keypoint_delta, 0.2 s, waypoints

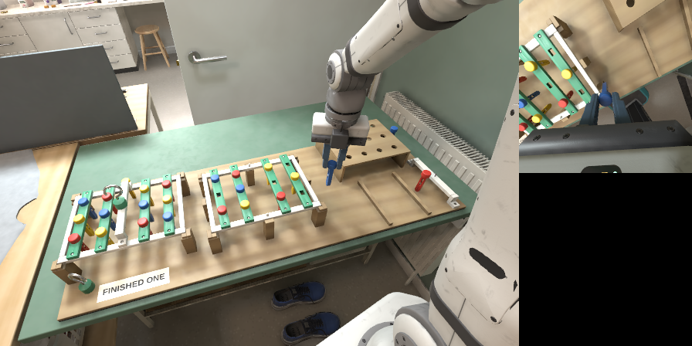R 157 436 469, 1 100 0, 98 -1 -18, 21. Base. Camera 632, -2 70 71, 100 3 0

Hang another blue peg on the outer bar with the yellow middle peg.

R448503492503500493494501507 B501500500
